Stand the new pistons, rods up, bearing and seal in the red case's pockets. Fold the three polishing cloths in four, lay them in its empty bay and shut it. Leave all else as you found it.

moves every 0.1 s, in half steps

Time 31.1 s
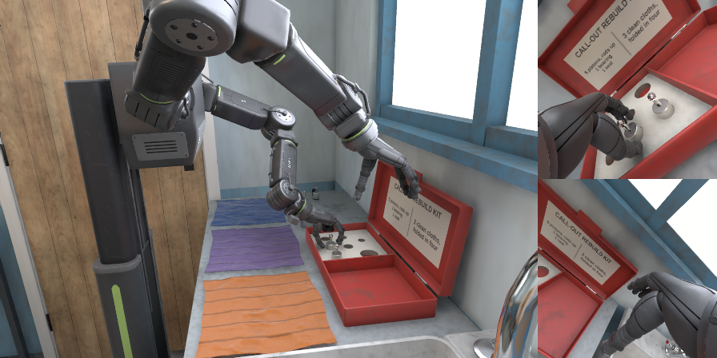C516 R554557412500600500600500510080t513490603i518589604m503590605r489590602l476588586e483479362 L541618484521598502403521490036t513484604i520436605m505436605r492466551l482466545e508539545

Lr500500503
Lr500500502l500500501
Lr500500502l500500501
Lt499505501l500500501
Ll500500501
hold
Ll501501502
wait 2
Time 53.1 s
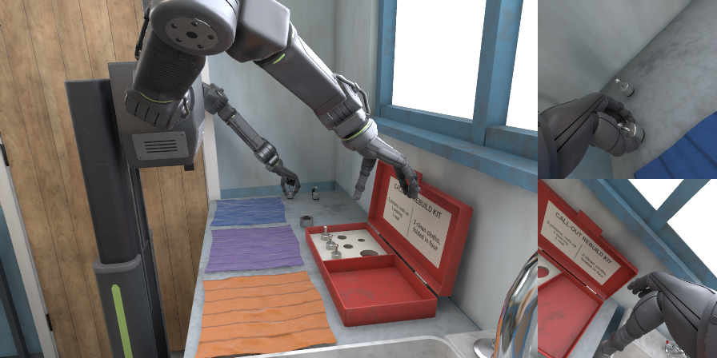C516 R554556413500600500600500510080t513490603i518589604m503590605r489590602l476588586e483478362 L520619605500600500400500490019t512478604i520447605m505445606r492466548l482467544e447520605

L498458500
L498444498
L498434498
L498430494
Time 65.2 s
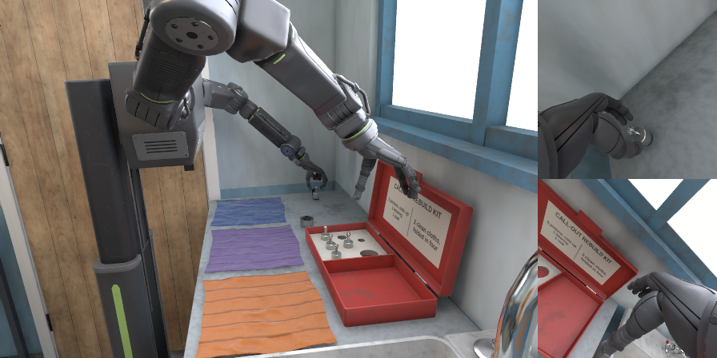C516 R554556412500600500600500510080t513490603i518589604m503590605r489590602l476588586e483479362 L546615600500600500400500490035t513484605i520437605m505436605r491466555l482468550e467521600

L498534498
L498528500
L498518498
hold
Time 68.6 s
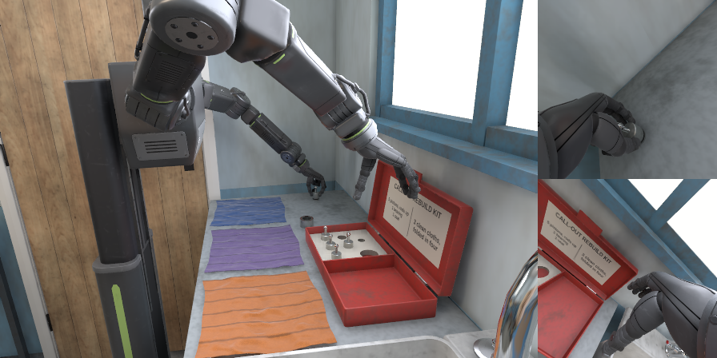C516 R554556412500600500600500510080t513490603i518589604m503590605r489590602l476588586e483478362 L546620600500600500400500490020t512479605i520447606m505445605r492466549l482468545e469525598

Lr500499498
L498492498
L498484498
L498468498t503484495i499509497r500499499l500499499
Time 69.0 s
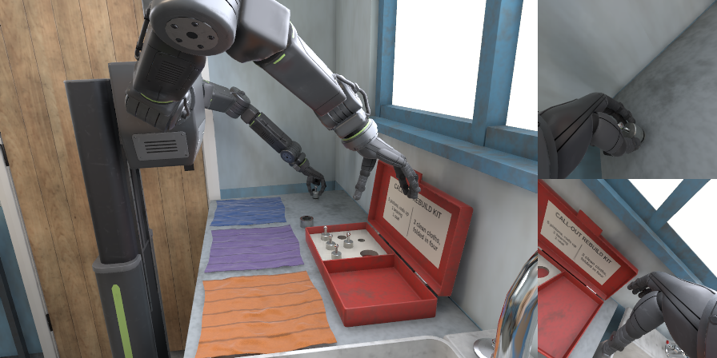C516 R554556412500600500600500510080t513490603i518589604m503590605r489590602l476588586e483479362 L546619600500600500400500490020t512478605i520447606m505445605r492465548l482467543e468524598

L498452498
L498438498t502483495i498509497
L498432500t502482495i498510497m499508497l500499500
L500432492e483460511
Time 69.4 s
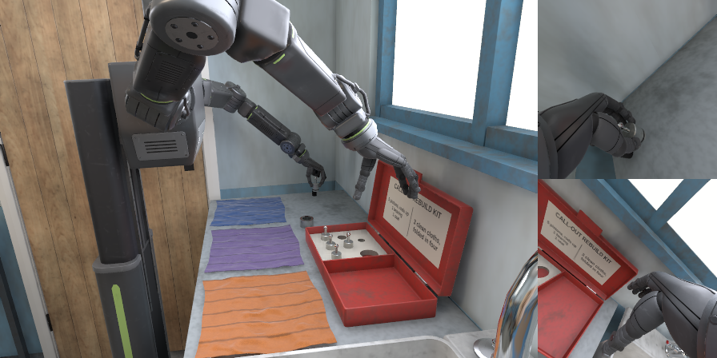C516 R554556412500600500600500510080t513490603i518589604m503590605r489590602l476588586e483478362 L546609600500600500400500490020t513478604i520447605m505445605r492464547l482465543e465519601

L499436480e484466509
L502446458m500508497e486480507
L504466432e496496502
L505482408e506508498
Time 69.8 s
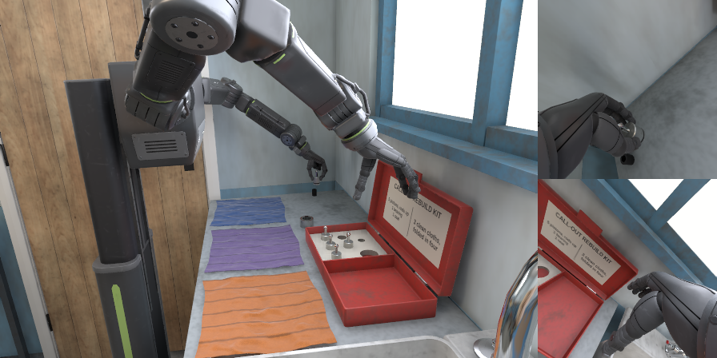C516 R554556413500600500600500510080t513490603i518589604m503590605r489590602l476588586e483478362 L546601592500600500400500490019t513478604i521447605m505445605r492464547l482465543e462515602

L506492392e520508493
L508496385
L508498381
L508498379
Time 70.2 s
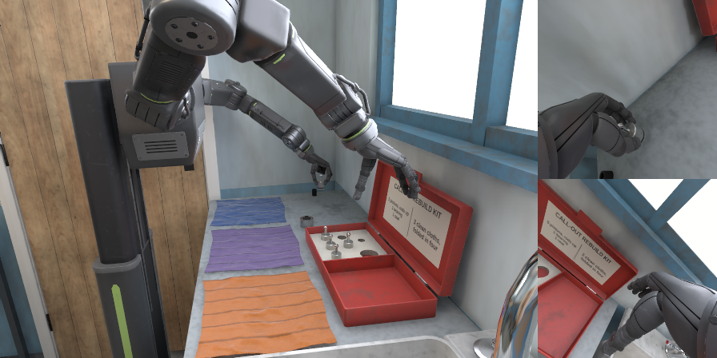C516 R554556412500600500600500510080t513490603i518589604m503590605r489590602l476588586e483478362 L548601573500600500400500490019t513478604i521447605m505445605r492464547l482465543e466517600

L506498380
L508498379
L508498381e560518467
L508498381e566518460
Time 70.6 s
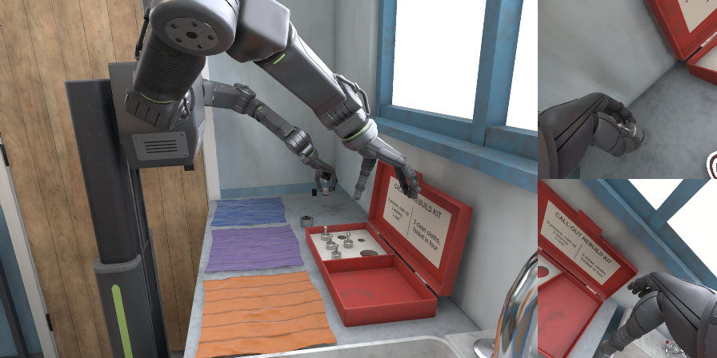C516 R554556412500600500600500510080t513490603i518589604m503590605r489590602l476588586e483478362 L549600553500600500400500490019t513478604i521447605m505445605r492464547l482465543e474521596

L508498381e566520457
L508498381e568522450
L506496382e567524444
L506496382e569520438
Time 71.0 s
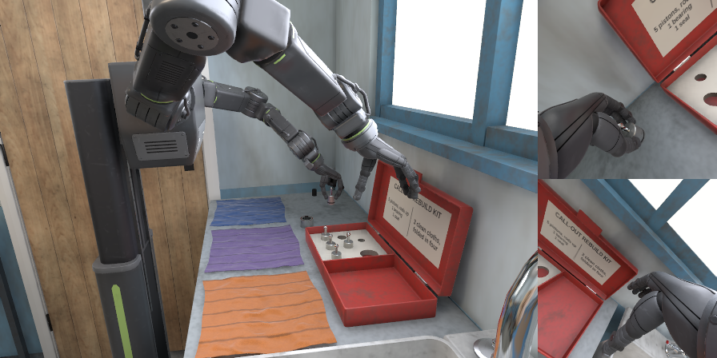C516 R554556412500600500600500510080t513490603i518589604m503590605r489590602l476588586e483478362 L551600532500600500400500490019t513478604i521447605m505445605r492464547l482465543e486524588

L506498382e567522432
L508498383e564524427
L506498386e560524423
L506500394e554520425
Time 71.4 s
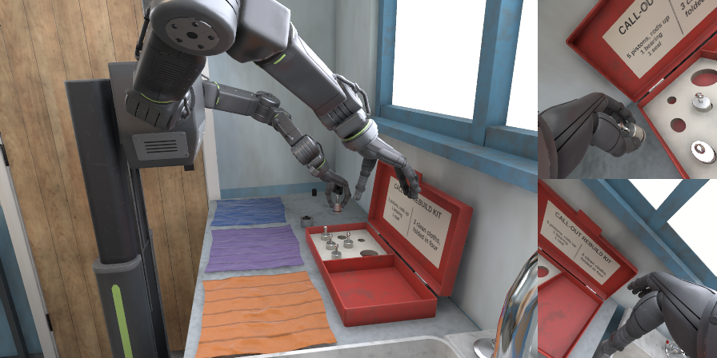C516 R554557412500600500600500510080t513490603i518589604m503590605r489590602l476588586e483478362 L552600512500600500400500490019t513478604i521447605m505445605r492464547l482465543e497528576

L505506408t502485496i498509497m500507497e544520430
L502518430t501486497i498508498m501506498e531522442
L502532454t501487497
L499544476m500505498
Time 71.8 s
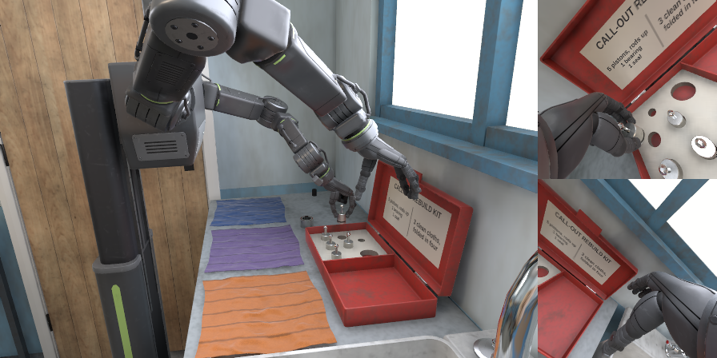C516 R554557412500600500600500510080t513490603i518589604m503590605r489590602l476588586e482479362 L553604501500600500400500490020t512479605i520447606m506445605r492464547l482465543e503532565

L497550490
L498548498t502485496i498509497m500506498
L498540500t502486496i498508497
L498526502
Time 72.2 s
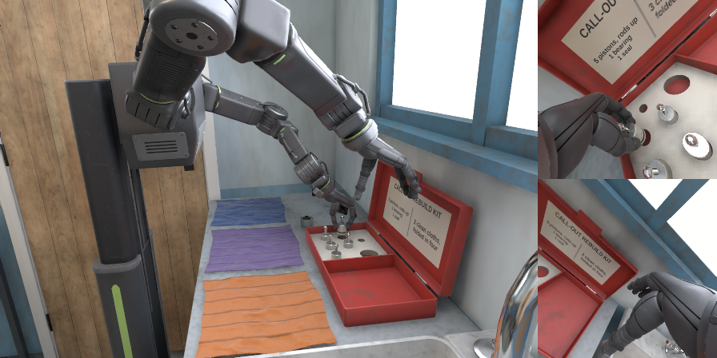C516 R554557412500600500600500510080t513490603i518589604m503590605r489590602l476588586e482479362 L553612500500600500400500490020t512479605i520447606m505445605r492464547l482465543e502537562

hold
Lt502487497
hold
hold
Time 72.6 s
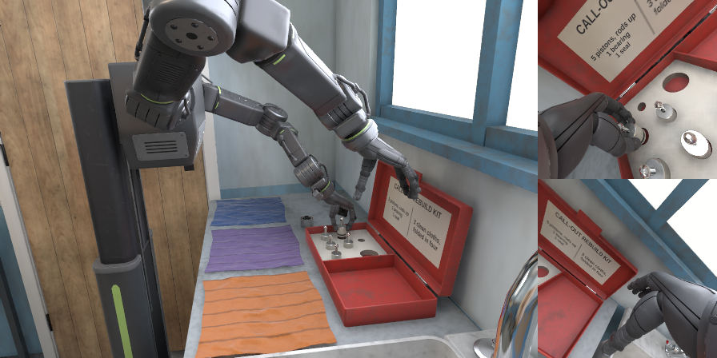C516 R554557412500600500600500510080t513490603i518589604m503590605r489590602l476588586e482479362 L553613500500600500400500490020t512479605i520447605m506445605r492464547l482465543e502538562

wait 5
L498500502
hold
hold
L498498502
hold
hold
L500502500
L500506498
L500512498
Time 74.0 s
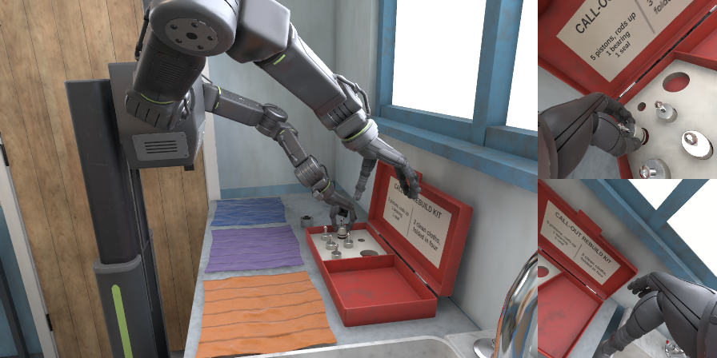C516 R554557412500600500600500510080t513490603i518589604m503590605r489590602l476588586e482479362 L553614500500600500400500490020t512479605i520447605m506445605r492464547l482465543e502538561

L498514500
L498516502e502504492
L498516502
L498516502
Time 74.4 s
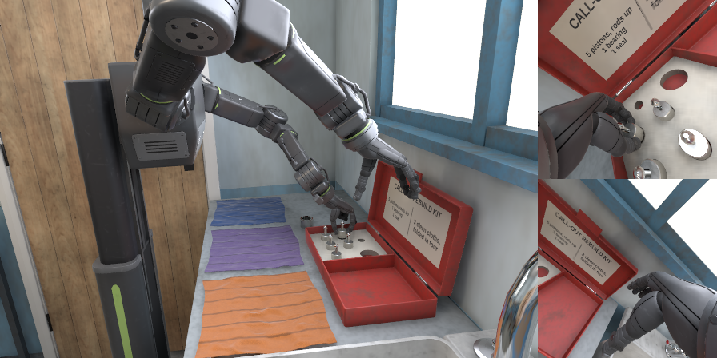C516 R554557412500600500600500510080t513490603i518589604m503590605r489590602l476588586e482478362 L553616500500600500400500490020t512479605i520447605m506445605r492464547l482465543e502539560

L498514502
L498510502
hold
hold
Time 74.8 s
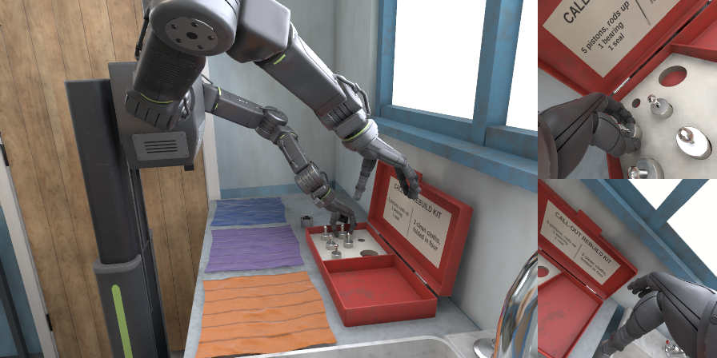C516 R554557412500600500600500510080t513490603i518589604m503590605r489590602l476588586e483478362 L553619500500600500400500490020t513479605i520447605m506446605r492464547l482465543e502540560

hold
hold
Lt501493499i500504499m500502499
Lt499500500i500501500m500501500
Lt500501500i500499500m500499500
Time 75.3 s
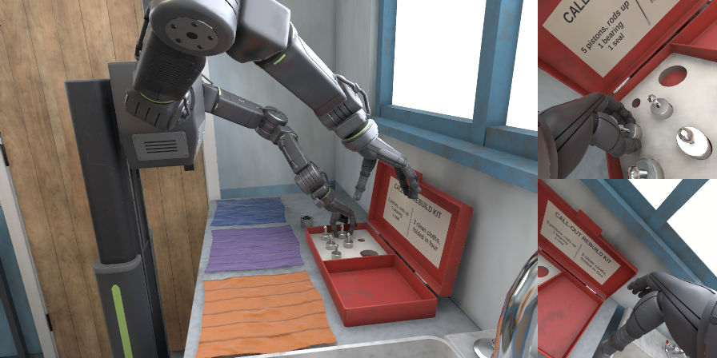C516 R554557412500600500600500510080t513490603i518589604m503590605r489590602l476588586e483478362 L553619500500600500400500490022t512481605i520447606m506445605r492464547l482465543e502540560

Lt500501500i499498500m500498500
Lt501501500i500497500m500497500
Lt500502500i500497500m500497500
Lt500506500i500492500m500494500r500500502l500501503
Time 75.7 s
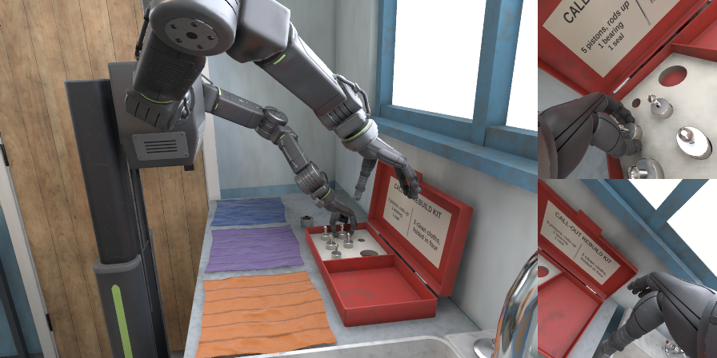C516 R554557412500600500600500510080t513490603i518589604m503590605r489590602l476588586e483478362 L553619500500600500400500490028t512483605i520443606m506442605r492464547l482465543e502540560

Lt500504500r500501503
Lt500501500r500502504l501502505
Lr500501505l500500503
Lr500500503l500500502
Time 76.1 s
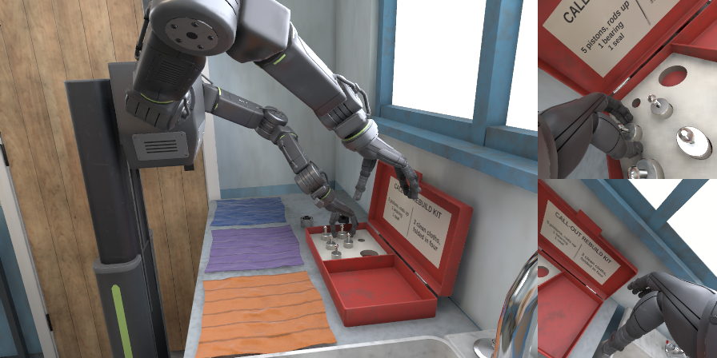C516 R554557412500600500600500510080t513490603i518589604m503590605r489590602l476588586e483478362 L553619500500600500400500490035t512485605i520437606m506437605r492466553l482466548e502540560

Lr500500503l500500501
Ll500500501
hold
Lr500500501l501501502
Ll501501501
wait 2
L498488500
L498478500
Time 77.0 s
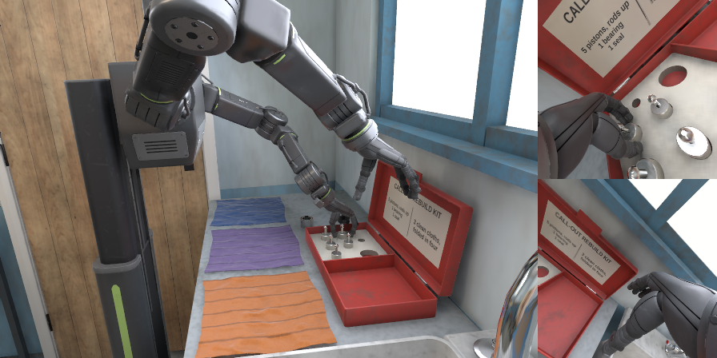C516 R554557412500600500600500510080t513490603i518589604m503590605r489590602l476588586e483478362 L553618500500600500400500490035t512485605i520437606m506437605r492466555l482467550e502540560

L498460500
L496448502
L496438504e507464518
L494436506500502500500t500502500i500498500m500498500
